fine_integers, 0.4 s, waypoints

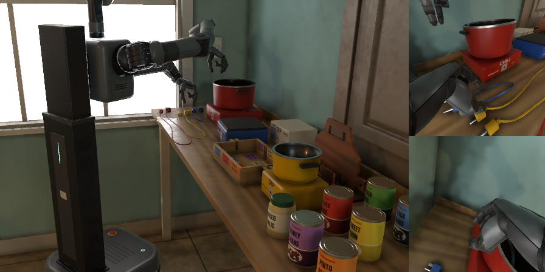R 729 -90 237, 8 8 -99, 68 -74 0, 35, tips 16 21 123, 26 72 125, 6 72 125, -13 40 67. L 592 -19 82, -34 -37 -86, -68 73 -5, 21, tips 17 -20 124, 26 -72 125, 6 -44 75, -13 -40 67. Base. Camera -988 -1452 574, 73 61 -31, 65 -76 1
72946,-9021,23725,-28831,-11266,-1644,3510,1647,2067,12331,2583,7231,12490,560,7223,12461,-1309,4015,6679,59246,-1893,8236,9467,-24739,3218,2125,1692,-2019,12388,2580,-7210,12526,560,-4377,7524,-1310,-4022,6677,0,0,0

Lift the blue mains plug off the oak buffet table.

72930,-9012,23731,-28825,-11265,-1640,3525,1653,2037,12336,2559,7250,12493,560,7239,12467,-1308,4012,6612,67384,-1373,11391,12998,-25819,1165,2136,1701,-2009,12389,2563,-7263,12560,560,-4303,7485,-1313,-4028,6679,-22,0,1
